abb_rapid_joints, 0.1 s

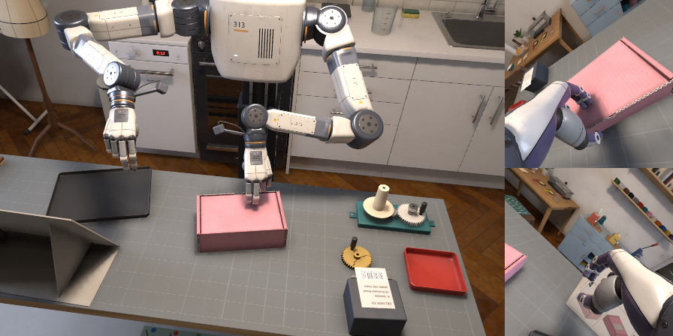R joints 83 70 -89 119 47 -47 52, 569 -259 1104, 25 6 -97, 94 23 26, 30, tips 15 24 124, 24 69 126, 6 69 125, -10 40 66, -21 39 59. L joints 49 24 -75 114 20 -102 89, 468 39 949, -6 -2 -100, -97 -24 6, 50, tips 15 -14 124, 24 -80 126, 6 -78 125, -10 -40 66, -22 -39 60. Torso joints 802. Base. Camera 1390 142 1802, -77 -8 -63, -13 99 2
T_ROB_R: MoveAbsJ [83.2,70.1,-89.2,119.1,47.0,-47.0,51.8], vmax, fine, tool0;
T_ROB_R: g_MoveTo 29.9;
T_ROB_R: Set_thumb [14.7,24.2,124.1];
T_ROB_R: Set_index [23.6,69.1,125.6];
T_ROB_R: Set_middle [6.1,69.2,125.5];
T_ROB_R: Set_ring [-9.9,40.5,66.2];
T_ROB_R: Set_little [-21.5,38.5,59.1];
T_ROB_L: MoveAbsJ [49.4,23.7,-75.2,114.4,20.5,-102.1,89.1], vmax, fine, tool0;
T_ROB_L: g_MoveTo 50.0;
T_ROB_L: Set_thumb [15.0,-13.9,124.2];
T_ROB_L: Set_index [23.6,-80.0,125.5];
T_ROB_L: Set_middle [6.0,-77.8,125.3];
T_ROB_L: Set_ring [-9.7,-39.9,65.6];
T_ROB_L: Set_little [-21.7,-39.4,59.8];
Set_torso [802.3];
Set_base [0.0,0.0,0.0];

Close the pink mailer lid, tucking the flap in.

T_ROB_R: MoveAbsJ [83.2,70.1,-89.2,118.9,47.2,-46.9,51.6], vmax, fine, tool0;
T_ROB_R: g_MoveTo 30.1;
T_ROB_R: Set_thumb [14.7,24.3,124.1];
T_ROB_R: Set_middle [6.9,69.4,125.5];
T_ROB_R: Set_ring [-10.0,40.3,65.8];
T_ROB_R: Set_little [-21.3,38.6,59.2];
T_ROB_L: MoveAbsJ [49.3,23.6,-75.3,113.9,20.8,-101.8,88.9], vmax, fine, tool0;
T_ROB_L: g_MoveTo 50.5;
T_ROB_L: Set_thumb [14.6,-13.7,124.1];
T_ROB_L: Set_index [24.2,-79.3,125.9];
T_ROB_L: Set_middle [6.0,-80.4,125.3];
T_ROB_L: Set_ring [-9.7,-39.8,65.5];
T_ROB_L: Set_little [-21.5,-39.5,59.9];
Set_base [0.0,-0.1,0.0];
